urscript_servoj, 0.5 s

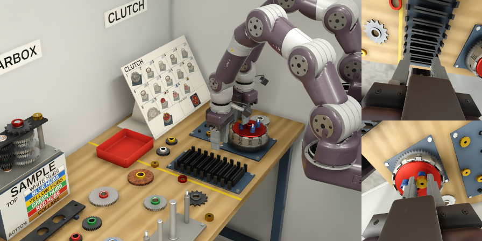R joints 1 27 36 96 0 21 -66, 419 -195 117, 0 0 -100, 91 -43 0, 24. L joints -25 37 21 94 0 28 17, 427 14 135, -1 0 -100, -14 -99 0, 45. Torso joints 856. Base. Camera -35 1343 1019, 36 -79 -50, -91 -41 0
servoj([0.0162, 0.4689, 0.6300, 1.6816, -0.0002, 0.3599, -1.1474]) # right
rq_move(190) # right
servoj([-0.4436, 0.6432, 0.3642, 1.6442, 0.0067, 0.4956, 0.2988]) # left
rq_move(133) # left
set_torso([0.856])
set_base([0.000, 0.000, 0.0000])

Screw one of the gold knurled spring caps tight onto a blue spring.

servoj([0.0135, 0.4680, 0.6326, 1.6786, -0.0203, 0.3609, -0.0095]) # right
rq_move(254) # right
